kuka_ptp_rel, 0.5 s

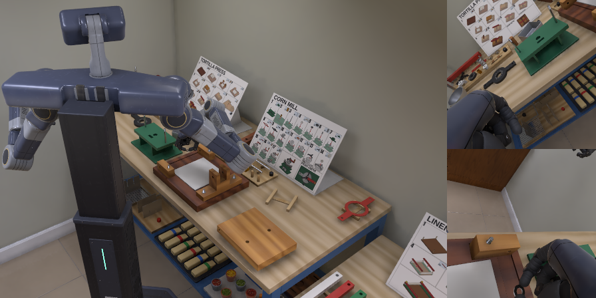R joints 71 48 -87 97 83 -82 -68, 389 -188 113, 1 0 -100, 0 100 0, 3, tips 17 34 107, 19 59 108, 7 44 65, -10 42 57, -22 41 53. L joints 82 39 -48 102 69 -104 -50, 389 367 207, 0 0 -100, -70 71 0, 9, tips 18 -30 107, 18 -64 108, 7 -44 74, -10 -40 66, -21 -39 60. Torso joints 692. Base. Camera -1198 -497 1172, 83 8 -54, 10 -99 1

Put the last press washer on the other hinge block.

R: PTP_REL {A1 -2.48, A2 -3.51, A3 -8.82, A4 7.83, A5 -4.50, A6 0.43, A7 0.78}
R: GRIP(0.0)
L: GRIP(9.3)
